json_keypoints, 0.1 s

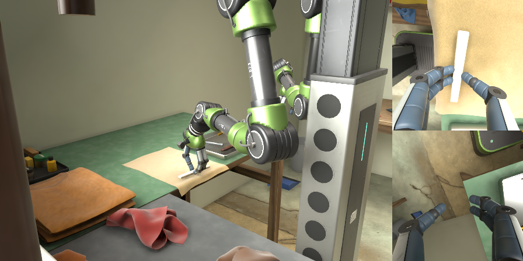R 343 -506 107, 0 -1 -100, 22 98 -1, 44, tips 0 -31 145, 12 30 147, -12 30 147. L 345 144 20, -1 0 -100, 100 0 -1, 13, tips 0 15 145, 12 -14 146, -12 -15 146. Base. Camera -468 974 534, 66 -69 -30, -72 -69 -1
{"right": {"points": [343.3, -504.8, 226.6, 336.4, -536.5, 106.8, 350.3, -474.5, 106.4], "thumb": [0.0, -30.9, 145.2], "index": [11.5, 29.7, 146.5], "middle": [-11.5, 29.7, 146.5]}, "left": {"points": [345.6, 144.5, 140.2, 361.4, 144.1, 20.1, 328.6, 144.2, 20.3], "thumb": [0.0, 15.3, 145.0], "index": [11.5, -14.3, 146.0], "middle": [-11.5, -15.0, 146.2]}, "base": [0.0, 0.0, 0.000]}

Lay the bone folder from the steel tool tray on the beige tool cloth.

{"right": {"points": [343.3, -505.0, 226.5, 336.5, -536.6, 106.6, 350.4, -474.8, 106.3], "thumb": [0.0, -31.2, 145.2], "index": [11.5, 29.5, 146.0], "middle": [-11.5, 29.5, 146.0]}, "left": {"points": [345.6, 144.2, 139.3, 355.4, 143.8, 19.3, 335.2, 143.9, 19.3], "thumb": [0.0, 14.8, 144.5], "index": [11.5, -13.8, 145.5], "middle": [-11.5, -14.5, 145.7]}, "base": [0.1, 0.0, 0.000]}
